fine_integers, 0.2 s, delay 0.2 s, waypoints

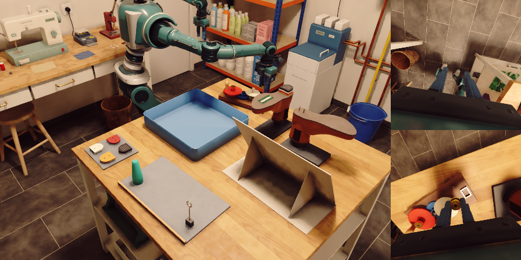R 474 -576 122, 0 0 -100, 16 -99 -1, 22. L 472 121 162, 0 1 -100, 24 -97 -1, 38. Base. Camera -561 -1785 985, 37 71 -60, 89 -46 0
47411,-57609,12217,-31265,-2516,62,2155,47229,12120,16180,-31119,-3818,60,3798,0,0,0

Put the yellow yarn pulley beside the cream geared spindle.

49437,-56781,9721,-31333,-1923,58,141,47148,12041,16230,-31114,-4046,68,3798,-14,-10,-2
